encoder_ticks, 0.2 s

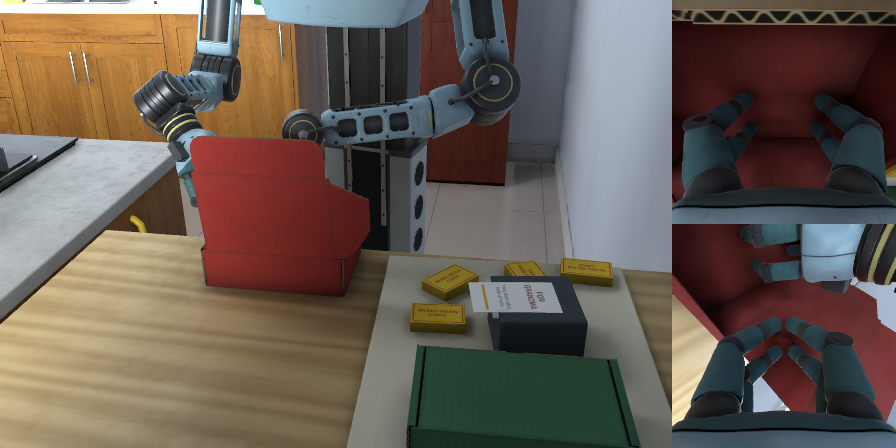R joints 6 5 -18 100 46 -72 -76, 470 3 141, 25 72 -64, -17 69 70, 3, tips 18 -10 131, 19 9 131, -19 13 132, -19 -10 131. L joints 27 26 -65 97 24 -83 -15, 408 91 21, 20 5 -98, -24 97 0, 63, tips 18 40 131, 19 -40 131, -19 -39 131, -19 40 131. Torso joints 867. Base. Camera 1337 633 616, -80 -41 -44, -44 90 -3
2121,2104,1845,3181,2571,1226,1182,3,18,-10,131,19,9,131,-19,13,132,-19,-10,131,2351,2341,1313,3147,2318,1104,1872,63,18,40,131,19,-40,131,-19,-39,131,-19,40,131,867,0,0,2048

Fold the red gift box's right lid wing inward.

2123,2130,1856,3194,2611,1168,1181,3,18,-10,131,19,10,131,-19,10,131,-19,-9,131,2344,2340,1307,3134,2307,1125,1875,69,19,41,132,19,-44,132,-19,-40,131,-19,40,131,866,0,0,2048
